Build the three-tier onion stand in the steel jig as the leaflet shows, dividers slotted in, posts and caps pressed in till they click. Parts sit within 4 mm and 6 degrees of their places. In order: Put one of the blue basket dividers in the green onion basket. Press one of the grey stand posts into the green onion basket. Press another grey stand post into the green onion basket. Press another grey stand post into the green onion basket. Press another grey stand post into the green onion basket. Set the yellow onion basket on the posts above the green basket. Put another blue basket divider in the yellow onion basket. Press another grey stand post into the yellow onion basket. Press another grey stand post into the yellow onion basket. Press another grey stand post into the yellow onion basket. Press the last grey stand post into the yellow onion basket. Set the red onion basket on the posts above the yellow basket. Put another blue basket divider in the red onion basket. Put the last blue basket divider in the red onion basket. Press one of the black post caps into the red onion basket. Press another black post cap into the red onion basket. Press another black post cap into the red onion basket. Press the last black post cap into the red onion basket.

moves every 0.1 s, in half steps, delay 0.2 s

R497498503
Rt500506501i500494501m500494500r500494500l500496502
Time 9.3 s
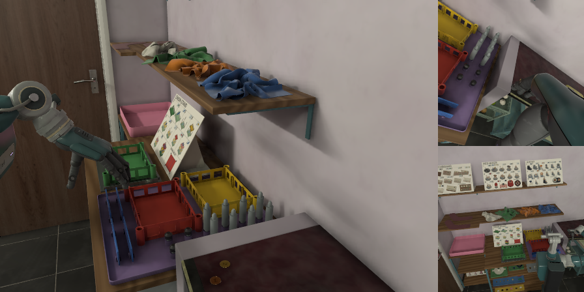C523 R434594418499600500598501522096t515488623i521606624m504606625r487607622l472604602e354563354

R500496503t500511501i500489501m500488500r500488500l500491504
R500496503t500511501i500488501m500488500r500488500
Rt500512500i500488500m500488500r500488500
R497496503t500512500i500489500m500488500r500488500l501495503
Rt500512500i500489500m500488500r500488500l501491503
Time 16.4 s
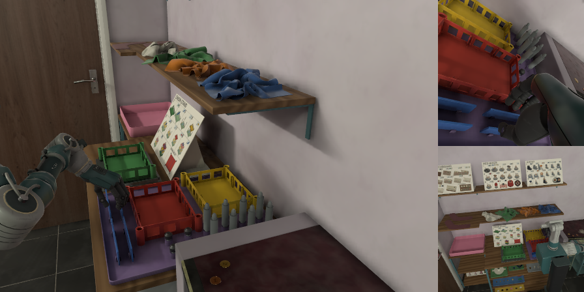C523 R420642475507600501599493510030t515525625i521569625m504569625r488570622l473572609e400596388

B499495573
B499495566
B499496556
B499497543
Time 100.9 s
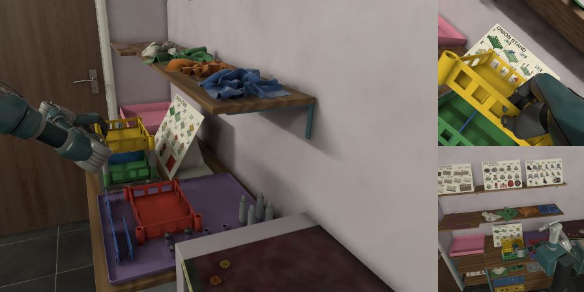C523 R379626576537589526573455552002t516537624i522555626m504551624r487548621l472558609e402610492

R497476500t499491500i500509500m500511501r500514501l500507500e506486510
R497458500t499489500i500511500m500513501r500519501l500508500
R497446500t500492500m500512501r500514500l501508500
R500444497t500497500
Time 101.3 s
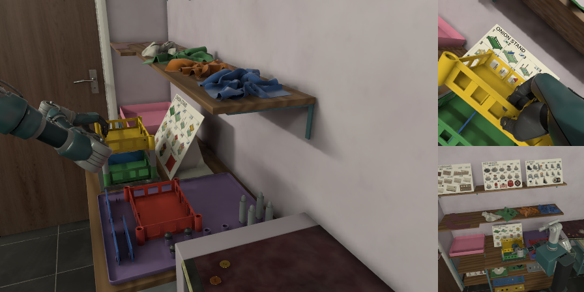C523 R379624576537589527572454552010t515533624i521559625m504556624r487554622l472562609e402609493

R512454492l500503500
R528468483
R553472470e546484468
R574468457e562480449
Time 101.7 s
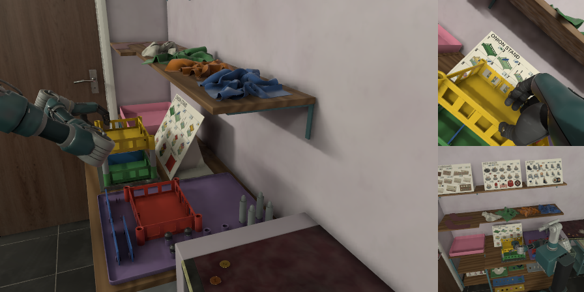C523 R380614575537589527572454552028t515525624i522568625m504568626r487568622l473570609e403605496

R586468446e566482432
R586474438e562486419
R582484433497502503500e557488410
R577494427495502507500e549490404
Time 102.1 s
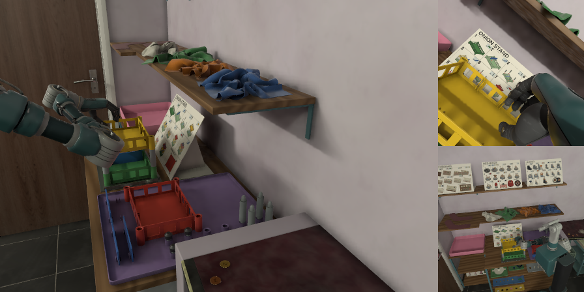C523 R394608568537589527572454552027t515525624i522568625m504568626r487568622l472571609e414602486

R566514421494502511500e538496395
R553530414492504512500e527502391
R533548413491506514500e514506395
R516560415489506515500e505508400
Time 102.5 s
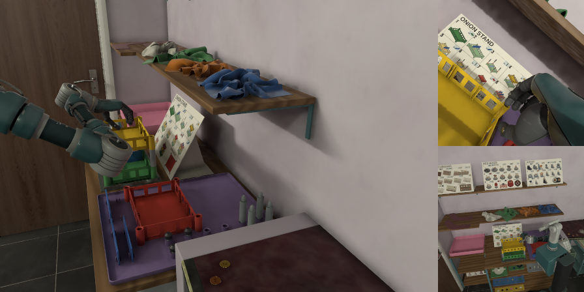C523 R411607553533591524575459552027t515525624i522568625m504568626r487568622l472571609e425600467

R501570419489506518500e498510406
R493572422489504518500
R484574424487504519500
R478574423487506519500
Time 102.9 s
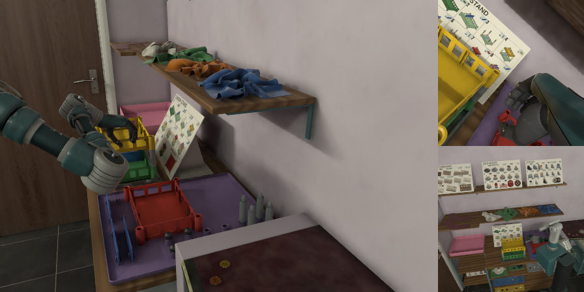C523 R415619535524596516581471551027t515525624i522568625m504568626r487568622l472571609e426602446

R474576425489506518500
R474574425490504516500e485490422
R475572426489504515500e488482425
R477568428491504514500
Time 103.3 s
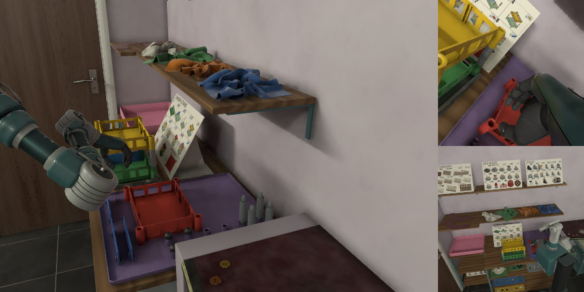C523 R411634519511599508585487550027t515525624i522568625m504568626r487568622l472571609e423603430

R481554442494502511500
R484538458495502507500
R492518478
R495508491498500501500
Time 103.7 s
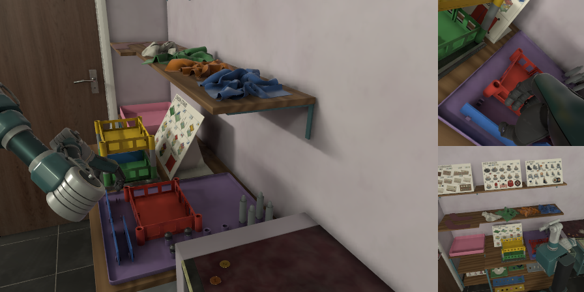C523 R406648504501600502587498549027t515525624i522568625m504568626r487568622l472571609e420600416

hold
hold
hold
R495510504t500505500i499495500m500495500r500495500l500495500
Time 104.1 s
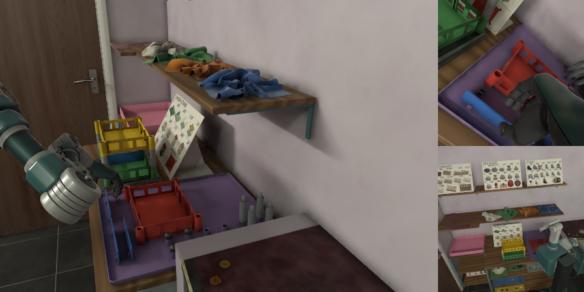C523 R405651501500600500587500548028t515525624i522568625m504568626r487568622l472571609e419599413

R494524505
R493538504t500505500i500495500m500494500r500495500l500495500
R496542501t500504500i500494500m500494500r500495500l500494500
R497538500499500498500t500503500i500495500m500494500r500495500l500494500
R497530500t500504500i500494500m500494500r500495500l501494500
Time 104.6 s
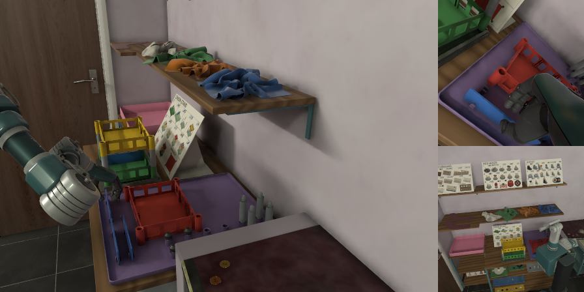C523 R405655501500600500587500548018t515530624i521563626m504563626r487564622l472566609e418601414

R498518501t500504500i500494500m500494500r500494500l501494500
Rt500504500i500494500m500494500r500494500l500494500
Rt500504500i500494499m500494499r500494500l500494500
R497498500t500504500r500496500
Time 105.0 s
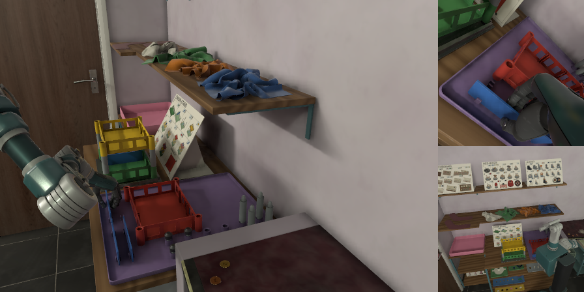C523 R405662501500600500587500549007t515534624i521557626m504556626r487557622l473559610e416603414

Rt500503499m500499499r500494500l500495500
R497496500t501509497i500495498m500499499r500495500l500495500
R497482500t501515494i499492497m500497498
R497466500t501516494i499491497m500496498r501496498
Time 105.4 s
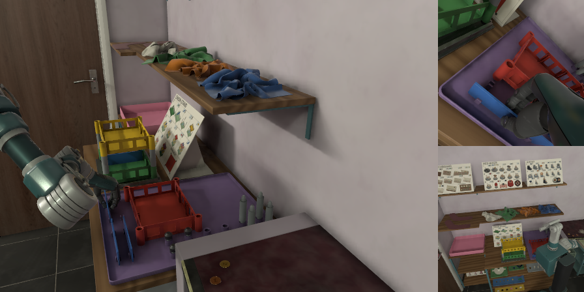C523 R405662502500600500587500548001t515536625i521553626m504552626r487551622l472552610e416603414

R497448500m500495498e517480501
R497438500i499490496r501495498
R497440500i499489496r501498499
R496454501
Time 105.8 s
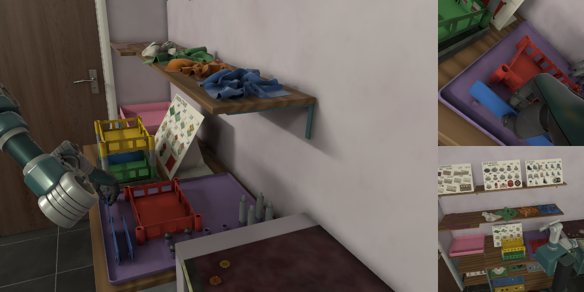C523 R405656501500600500587500548000t516538624i521553626m504551625r487548622l472548610e418602414

R496474501
hold
hold
hold
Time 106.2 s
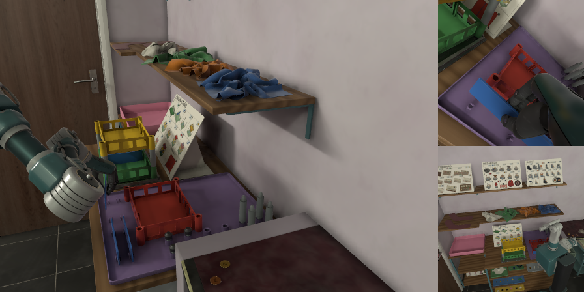C523 R405646501500600500587500548000t516538624i521553626m504551625r488548622l472548610e420599415

hold
hold
R497500503
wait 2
R497498500
hold
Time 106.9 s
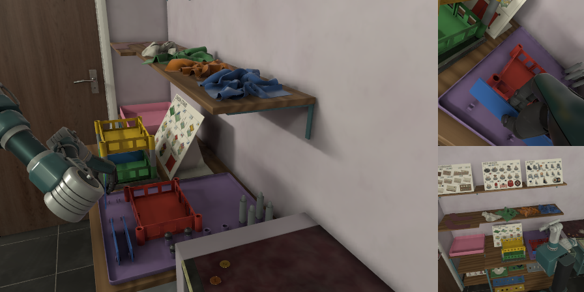C523 R405646502500600500587500548000t516538624i521553626m504551625r488548622l472548610e420600415

R498496501
R507486508503494500500
R516472518504486499500
R528458529506476498500
R533448538507470496500t500514495i499489495m500497499r500499500
R534444539510466496500
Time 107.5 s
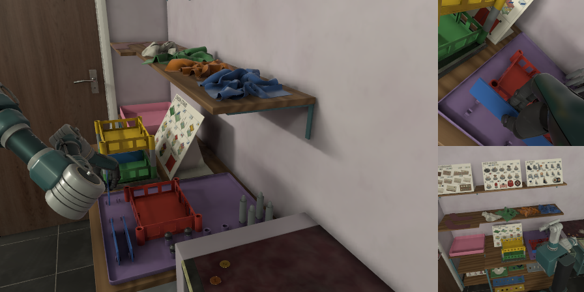C523 R407643504501600502584499554000t516538624i521553626m504551625r488548622l472548610e421597415

R530444540510464496500
R526446539510464496500
R521448540510464496500
R519450540510464496500
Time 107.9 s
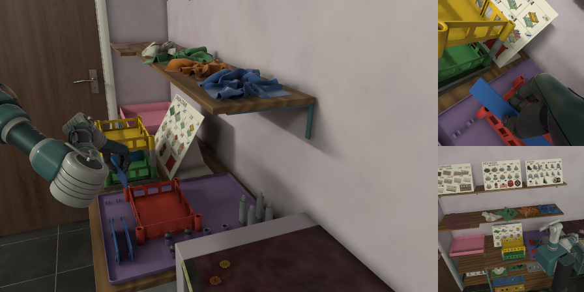C523 R414632513502600508569493572000t515538624i520553626m504551625r487548622l472548610e425589413

R517450541510464496500
R513452542510464496500e513468499
R507454542510464496500e512472505
R503456543510464496500
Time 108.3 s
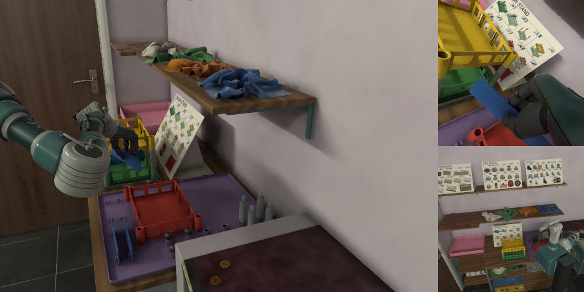C523 R419622521501599515548486587000t515538624i520553626m504551625r487548622l472548610e428582412

R498458544510464496500t500514495i500489496r500497499
R494460548510464496500
R490464549510464496500
R484468551510464496500
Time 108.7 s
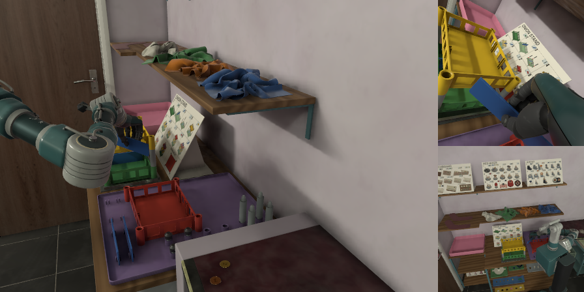C523 R420613530499598522524479595000t516538624i521553626m504551625r487548622l472548610e431578415

R479472552510464496500
R476478555510464496500
R472484556510466496500
R468490557510466496500
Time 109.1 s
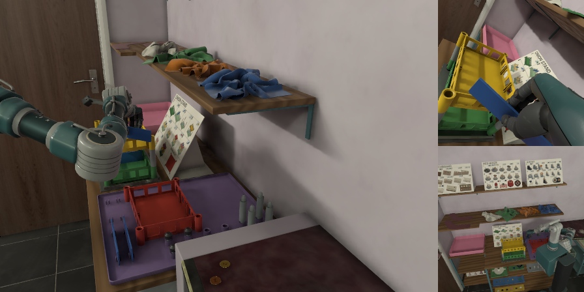C523 R417607541494596528499472596000t516538624i521553626m504551625r487548622l472548610e434578423

R466494559510464496500
R466500562510464496500
R466504564510464496500
R467510569509464495500
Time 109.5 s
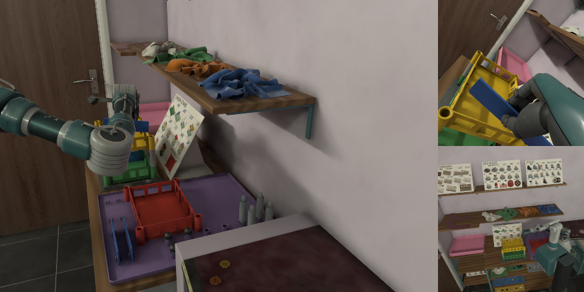C523 R411605553489594532475466591000t516538624i521553626m504551625r487548622l472548610e436581435

R469514567509466495500
R475516556507474496500
R483514541506482498500e491514548
R491508524504490499500e495506525
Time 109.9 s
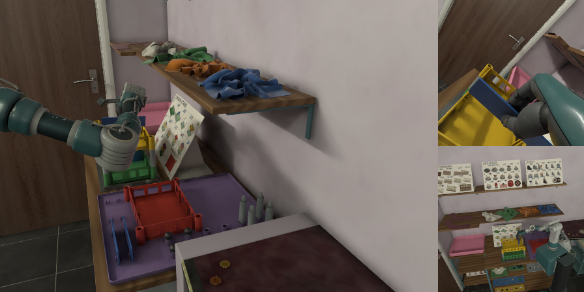C523 R405608567483592535453462579000t516538624i521553626m504551625r487548622l472548610e435586451

R495504510
hold
hold
R496502498502502499500
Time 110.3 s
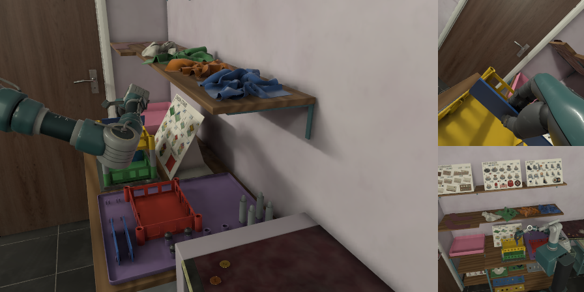C523 R403610572482592536448460575000t516538624i521553626m504551625r487548622l472548610e433588458

R494506500503504497500
R494510500503504495500
R494510500502504496500
R497512500
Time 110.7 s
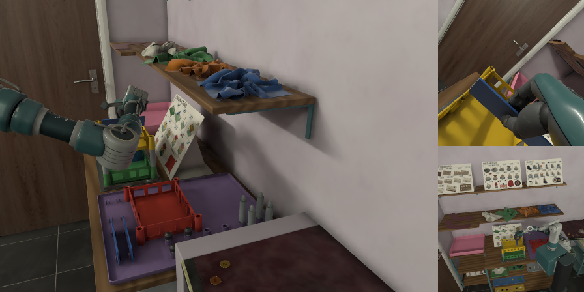C523 R403610572483591537448460576000t516538624i521553626m504551625r487548622l472548610e433588457

R497514500
R497516500
R496516498
R499512493t499514495r501497498
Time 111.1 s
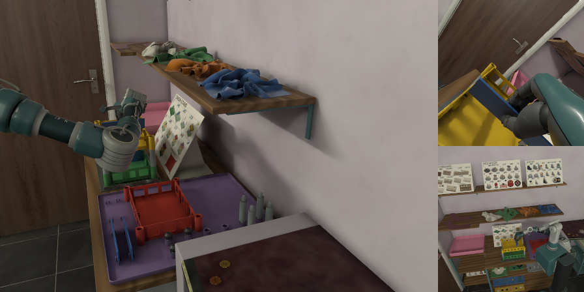C523 R403613572485591538449460576000t516538624i521553626m504551625r487548622l472548610e433589456

R502508490
R502502493499500498500
R499500498497500497500
R495500504493500495500
